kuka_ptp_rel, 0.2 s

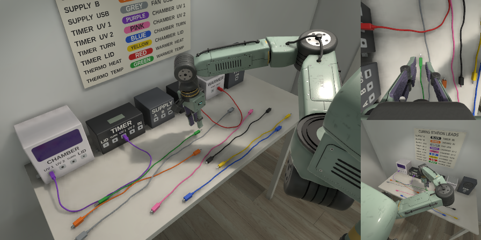R joints 62 108 -94 114 98 -89 141, 674 -86 63, 0 -21 -98, -100 0 0, 22. Torso joints 592. Base. Camera 156 394 647, 61 -48 -63, -63 -77 -3

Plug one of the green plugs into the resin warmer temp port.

PTP_REL {A1 -1.37, A2 -1.52, A3 -2.26, A4 0.49, A5 -2.12, A6 1.39, A7 1.82}
